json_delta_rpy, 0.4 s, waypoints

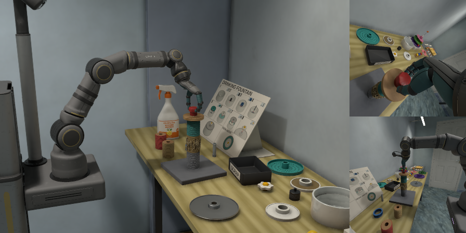R 558 -7 275, 0 0 -100, 42 -91 0, 34, tips 12 15 105, 18 62 106, 3 61 106. Base. Camera -48 -1522 722, 31 91 -28, 94 -33 0

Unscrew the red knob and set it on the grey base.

{"arm": {"position": {"x": -0.7, "y": 0.8, "z": 0.4}, "rotation": {"roll": -0.1, "pitch": 0.0, "yaw": 56.8}, "grip": 0.21, "thumb": {"thumb_x": 2.0, "thumb_y": 19.0, "thumb_z": -5.0}, "index": {"index_x": -0.6, "index_y": -13.0, "index_z": -3.2}, "middle": {"middle_x": 0.8, "middle_y": -6.2, "middle_z": -1.6}}, "base": {"forward": 0.1, "left": 0.0, "turn_left": 0.0}}
